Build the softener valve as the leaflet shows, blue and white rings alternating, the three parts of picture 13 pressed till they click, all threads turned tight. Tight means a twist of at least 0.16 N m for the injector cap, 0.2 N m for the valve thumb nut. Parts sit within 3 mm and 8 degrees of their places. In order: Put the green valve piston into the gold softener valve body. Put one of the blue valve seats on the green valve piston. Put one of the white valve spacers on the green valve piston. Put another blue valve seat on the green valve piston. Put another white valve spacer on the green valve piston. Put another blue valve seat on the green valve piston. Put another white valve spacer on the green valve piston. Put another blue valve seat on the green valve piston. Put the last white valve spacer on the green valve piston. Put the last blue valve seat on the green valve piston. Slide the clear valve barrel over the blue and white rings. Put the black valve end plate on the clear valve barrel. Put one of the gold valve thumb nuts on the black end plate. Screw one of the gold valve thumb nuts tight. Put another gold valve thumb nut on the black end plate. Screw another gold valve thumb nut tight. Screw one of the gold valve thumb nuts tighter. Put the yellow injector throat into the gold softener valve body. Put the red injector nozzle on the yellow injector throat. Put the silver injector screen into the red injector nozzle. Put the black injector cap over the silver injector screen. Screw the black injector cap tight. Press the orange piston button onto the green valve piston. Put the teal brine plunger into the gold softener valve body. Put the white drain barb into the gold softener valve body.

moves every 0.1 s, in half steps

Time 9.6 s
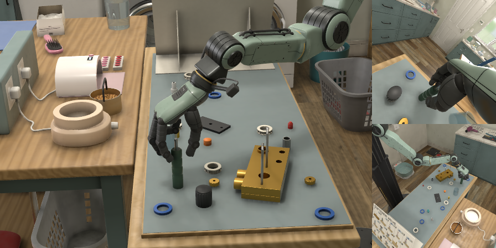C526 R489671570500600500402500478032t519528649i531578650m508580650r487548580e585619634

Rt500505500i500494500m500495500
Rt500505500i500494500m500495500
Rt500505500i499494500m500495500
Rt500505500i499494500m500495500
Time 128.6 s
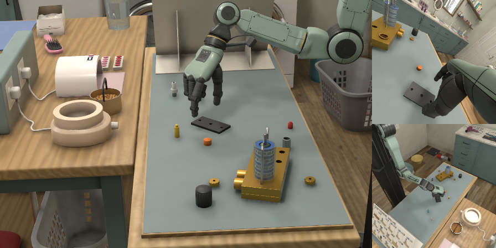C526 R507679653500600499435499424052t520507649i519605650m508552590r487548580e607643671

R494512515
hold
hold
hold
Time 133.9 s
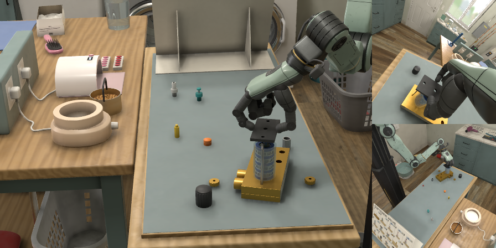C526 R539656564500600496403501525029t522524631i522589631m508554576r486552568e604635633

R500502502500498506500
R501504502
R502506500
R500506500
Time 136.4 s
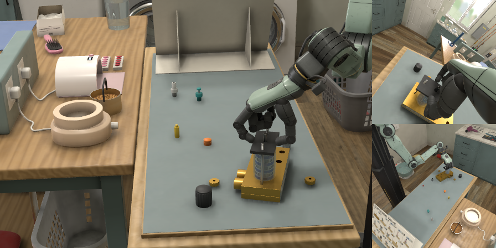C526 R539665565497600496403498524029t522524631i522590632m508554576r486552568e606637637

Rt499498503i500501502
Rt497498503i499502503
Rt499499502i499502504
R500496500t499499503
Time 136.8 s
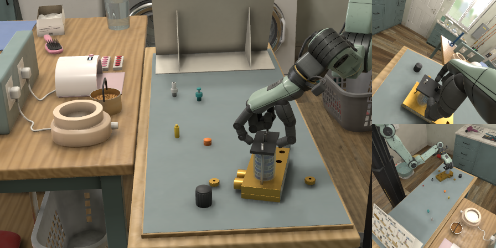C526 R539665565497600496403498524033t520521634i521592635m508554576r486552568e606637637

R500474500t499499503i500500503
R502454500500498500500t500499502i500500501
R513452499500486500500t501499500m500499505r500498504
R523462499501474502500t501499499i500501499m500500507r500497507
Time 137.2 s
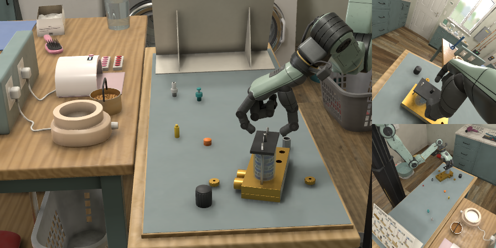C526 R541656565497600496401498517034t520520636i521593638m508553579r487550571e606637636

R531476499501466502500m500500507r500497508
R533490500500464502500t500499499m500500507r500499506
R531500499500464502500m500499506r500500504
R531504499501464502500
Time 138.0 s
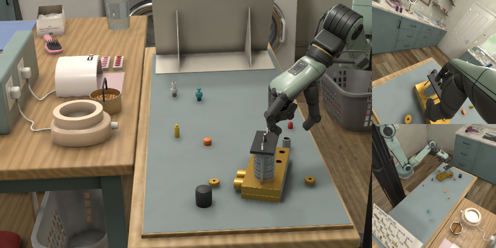C526 R555657565497600495408495461035t521519635i521594637m508552589r487549580e613642651

R528524505500464500500
R529534507500464500500
R534550511500464500500
R536562513502462500500
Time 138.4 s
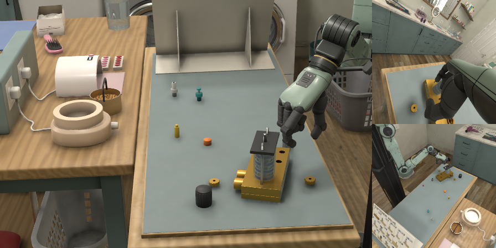C526 R562666566498600496423496436035t521519635i521594637m508553590r487549580e618643661

R528560513502462500500
R516552512502464499500
R506542508502464499500
R501534504502464499500
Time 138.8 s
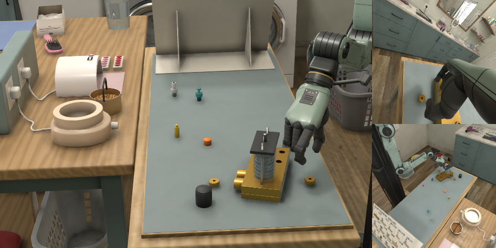C526 R565677568499600498445498417035t521519635i521594637m508553590r487549580e621644668

R501532504502464499500
R499532504502464499500
R499540504502470499500
R499544504500478498500
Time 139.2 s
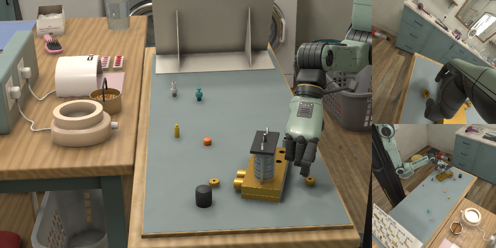C526 R565685569500600500467500406035t521519635i521594637m508553590r487549580e621644668

R500528502
R500510500500498500500
R500500500
hold
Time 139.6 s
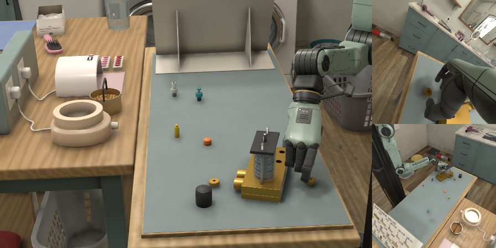C526 R565687569500600500470500405035t521519635i521594637m508553590r487549580e621644668

hold
hold
R502506499t501503494i501497494
R504514499t501505493i501495493
R504520499i501495495
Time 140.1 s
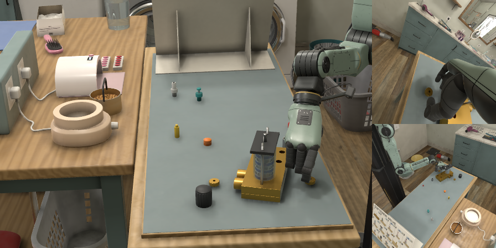C526 R566689569500600500470500405030t521522630i522590631m508553590r487549580e621644668

R504524499t501504499i501496499
R502524499i501495500
R500522500i501495500
R500514500i500495500
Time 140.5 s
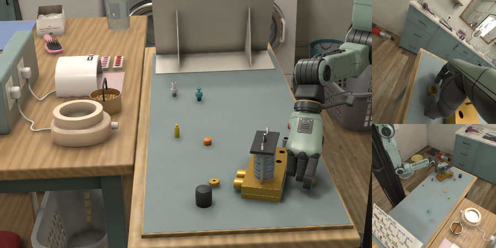C526 R566694569500600500470500405024t522526629i523584630m508553590r487549580e621644669

R500508500t500504499i500495500
Rt500505499i500495500
R500502500i501495500
Rt500503500i501495500
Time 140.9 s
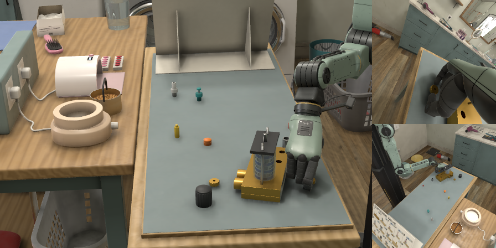C526 R566695569500600500470500405016t522530628i523578630m508553590r487549580e621644669

Rt500503500i501495500
Rt500503500i500495500
Rt500499500i500498500
Rt500501499i500499499m500500499r500500499
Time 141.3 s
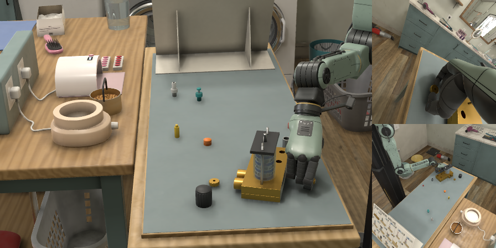C526 R566695569500600500470500405012t522532629i524574631m508553590r487549580e621644669

Rt500504499i501497498m500500497r500500497
Rt500506498i501495497m500500496r500500496
Rm500500496r500500496
R500496500t500505498i501493497m500500496r500500497
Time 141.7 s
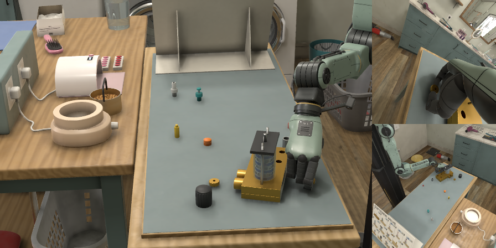C526 R566695569500600500470500405010t523535628i524574630m508553585r487549576e621644669

R500478500m500500496r500500497
R500458500i501493498m500500496r500500497
R498436501502504500500m500500496r500501497
R496422501502510500500m500500496r500501497
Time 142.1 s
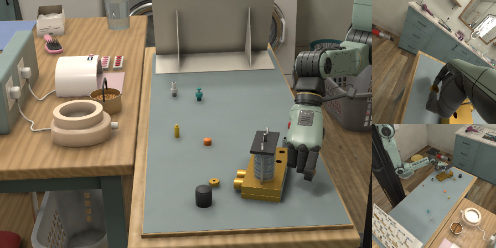C526 R566687569500600500468500405009t523535628i524574631m508553580r487549572e621644668

R490416500500520498500
R484418498500528498500m500501497r500501497
R480432499500532500500
R475446500502534500500
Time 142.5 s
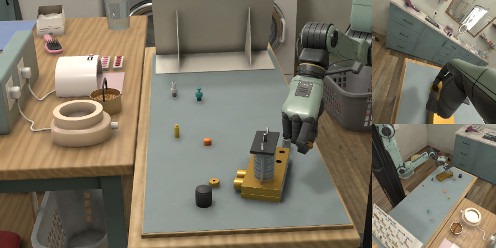C526 R563669569500600499451499413009t523536628i524574631m508554576r487550568e618644664

R471456501502536500500r500501499
R465460502500536500500
R455462505500534500500
R446462511502534500500
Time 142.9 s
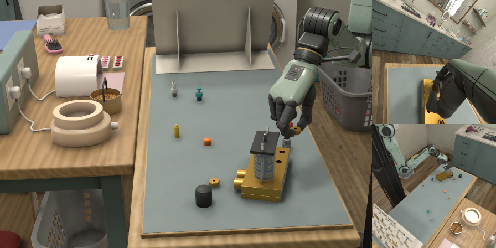C526 R555660570500600499429500430010t523536628i524574631m508554576r486551567e615643658

R438470516502534500500
R436482519500534500500
R452502521500528500500
R472518522502520500500
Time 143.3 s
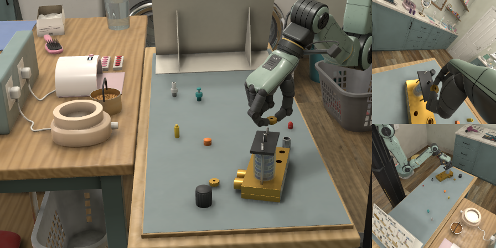C526 R542656574501600499414500449010t523536628i524574631m508554576r486551567e610642654

R490514514501510502500
hold
hold
hold
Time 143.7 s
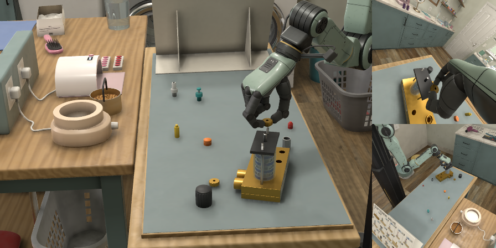C526 R541658576500600500412500453010t523536628i524574631m508554576r486551567e611642655

hold
R500502500501500504500
R500502500502500509500
R502504500
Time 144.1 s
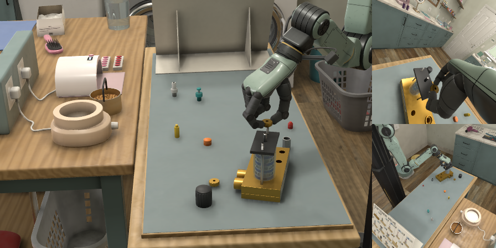C526 R541659576497600501412497453010t523536628i524574631m508554576r486551567e611642655

R500504500
R498506500t499503499i501492496
R500506500
R500506500
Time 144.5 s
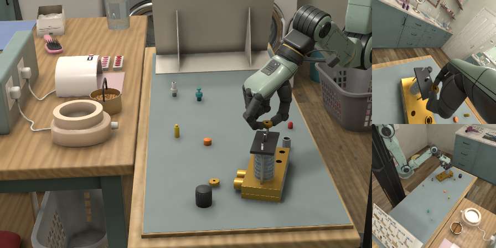C526 R541660576496600501412497453009t522535629i524574631m508554576r486551567e612642656

R500508502
R500508502
R500500500
hold
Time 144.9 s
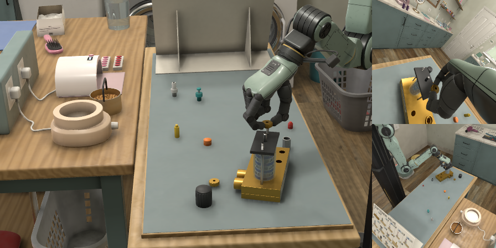C526 R541660576496600501412497453010t522535629i524574630m508554576r486551567e612642656

hold
hold
hold
hold
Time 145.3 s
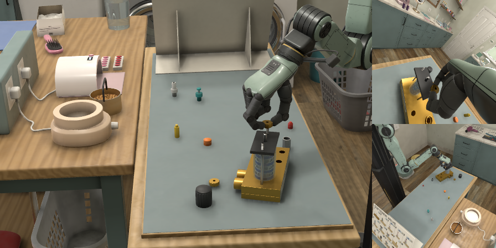C526 R541660576496600501412497453010t522535629i524574630m508554576r486551567e612642656

R500498500
R500496500
R500496500t500503498i501494497
Rt500501499i501495498
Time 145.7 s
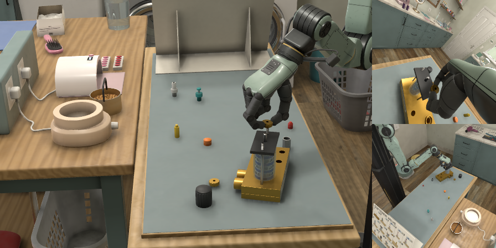C526 R541659576496600501412497453010t522535629i524574631m508554576r486551567e612642656

Rt500500499i501496498m500500502r500499502
Rm500499503r500499503
Rm500499503r500499503
R500500500498500500500m500500502
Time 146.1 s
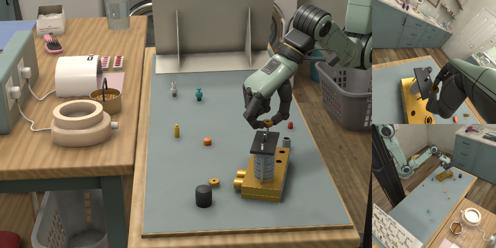C526 R541659576496600501412497453010t522534629i524574630m508553578r487550570e612642656

hold
R500502502499500498500
R500504502
R500504500
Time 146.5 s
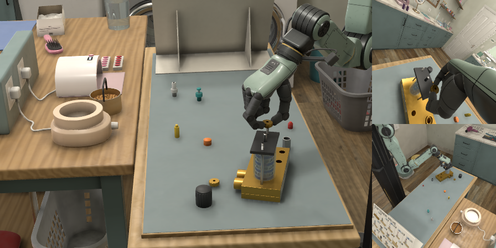C526 R541660576497600500412497453011t522534629i524574630m508553580r487550571e612642656

R500506498
R500506500
R500506500
R500508500
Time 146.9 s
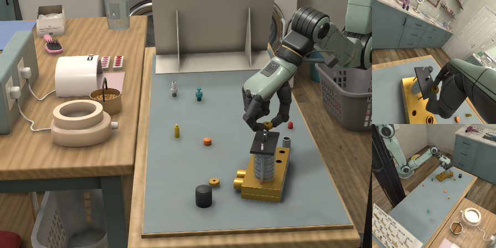C526 R541661576497600500412497453010t522534629i524574630m508553580r487550571e612642656

R500510500
R500510500
R500508500
hold
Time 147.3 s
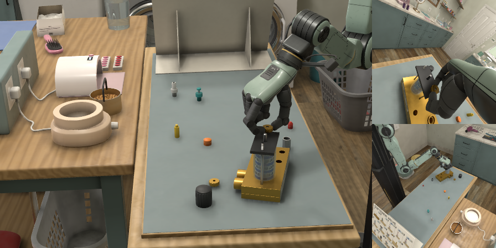C526 R541663576497600500412497453010t522534629i524574630m508553580r487550571e613643657

R498500500m500500501r500500501
Ri500496499
hold
Rt501503499m500500499r500500499
Ri501495498m500500498
Rt501506498m500500501r500500501
Rt500500499i500502499m500500503r500500503
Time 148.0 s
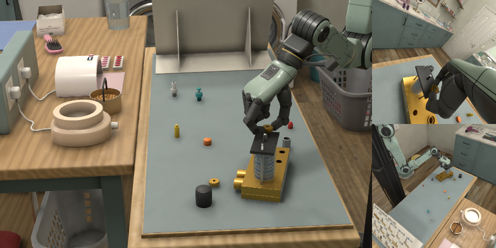C526 R541663576497600500412497453010t523535629i524574631m508553580r487550572e613643657

Rt499497500i500505500m500500504r500500504
Rt496497500i503504500m500500504
Rt492499500i508501500m500500503r500500503
R500500500t488501500i511497500m500500503
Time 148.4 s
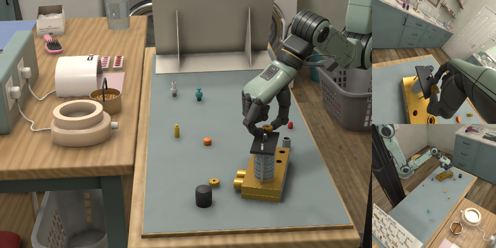C526 R541663575497600500412497453014t517532629i530578630m508553585r487550576e613643657

Rt488503500i510495500r500499502
Rt494504500i505494500m500500502
Rt501507499i499493499r500500502
Rt505509498i495491497m500501501
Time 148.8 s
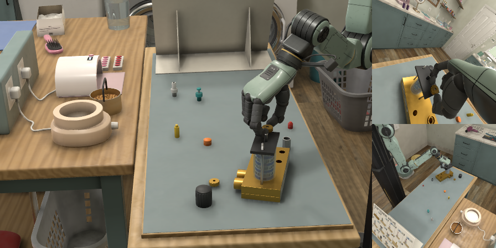C526 R541663576497600500412497453007t509536629i537571630m508553587r487549578e613643657

Rt507508499m500501501
Ri497495498
Rt507505498i497496498m500500501
Rt507505498i495496498
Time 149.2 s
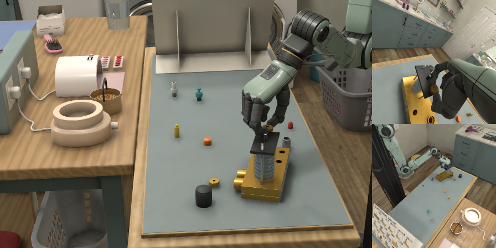C526 R541663576497600499412497453005t512537629i534570630m508554588r487550579e613643657

Rt508505497r500500501
Rt509505497i495496497
Rt509505497i495495497
Rt508505497
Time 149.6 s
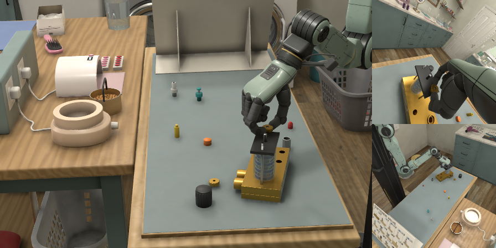C526 R541663576497600499412497453008t518536630i527573631m508554589r487550579e613643657

Rt507505497i497494497
Rt503498499i498500499m500500501
Rt502497499i499502500
Rt501496499i500504500
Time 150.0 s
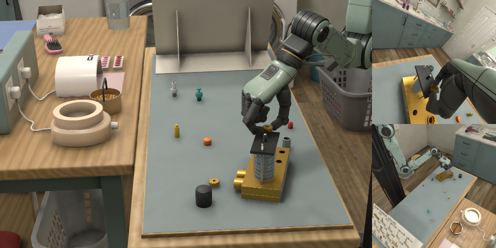C526 R541663576497600499412497453012t522534629i524575631m508554589r486550579e613643657

Rt499498500i501504500
Rt494500500i506502500
Rt489502500i510498500
Rt488503500i511495500
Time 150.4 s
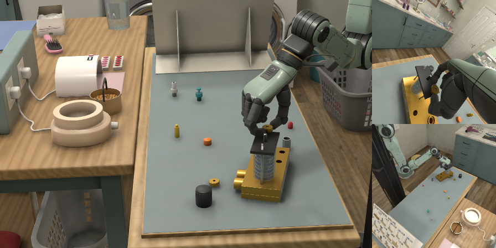C526 R541663575497600500412497453014t516532629i530578631m508554590r486550579e613643657

Rt492503500i507495500
Rt498505499i501494498
Rt504508498i497492497
Rt506510498i495491497
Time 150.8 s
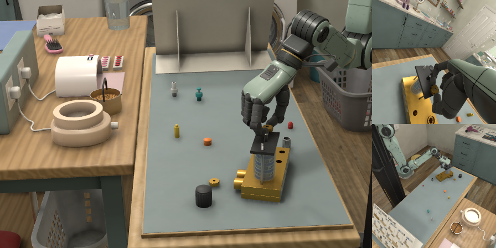C526 R541663576497600500412498453005t510538628i535569629m508554590r486550579e613643657

Rt506507499
Rt506506499
Rt507505498i496496498
Rt508505497i495496497
